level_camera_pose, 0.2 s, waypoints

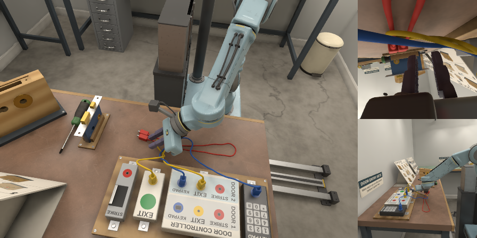R -43 559 375, -76 65 -8, 11 0 -99, 20. Base. Camera 598, 5 78 63, 100 -6 0
R489640344424565492511500401020 B500500500

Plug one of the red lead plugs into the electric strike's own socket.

R486640346424565504495500400020
